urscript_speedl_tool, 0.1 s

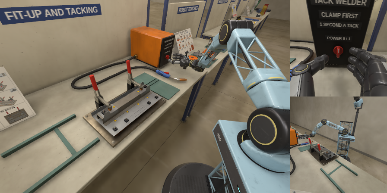R 292 528 1210, -75 12 65, 65 1 76, 60, tips 0 -43 176, 30 40 178, 0 40 178, -30 40 178. Base. Camera 1433, 3 64 77, 100 -5 0

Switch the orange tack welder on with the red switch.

speedl(in_tool([0.019, -0.002, 0.072, -0.01, 0.03, -0.09]), a=5)
rq_move(164)
set_thumb([0.000, 0.044, 0.000])
set_index([0.000, -0.040, 0.001])
set_middle([0.000, -0.040, 0.001])
set_ring([0.000, -0.032, 0.000])
set_base([0.000, 0.000, 0.00])
